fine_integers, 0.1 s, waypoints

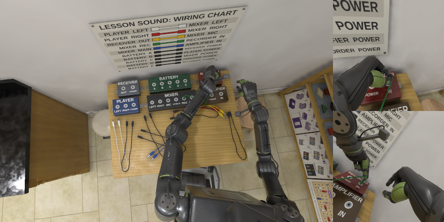R 654 -109 978, 58 21 -78, 74 24 62, 6, tips 15 32 124, 15 62 126, 6 43 74, -10 40 66, -22 39 60. L 735 -3 917, 25 -57 -78, -92 -39 -1, 0, tips 12 -42 125, 17 -52 126, 7 -44 66, -10 -42 59, -21 -41 53. Base. Camera 239 246 1965, 21 3 -98, 13 -99 0
65395,-10885,97782,15553,21593,7676,561,1497,3190,12437,1538,6158,12575,614,4344,7443,-968,4000,6578,-2161,3926,5964,73487,-337,91703,22215,-14781,7820,0,1159,-4161,12464,1655,-5198,12578,666,-4389,6565,-968,-4219,5853,-2136,-4080,5308,0,0,0

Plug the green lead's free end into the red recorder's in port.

65569,-10812,97701,15481,21671,7691,559,1494,3154,12397,1588,6144,12542,608,4350,7400,-972,3999,6582,-2146,3927,5974,73319,-163,89657,22283,-14682,7692,0,1575,-5648,11985,1888,-3783,11977,664,-4373,6591,-973,-4144,5875,-2102,-4084,5319,-35,-1,0
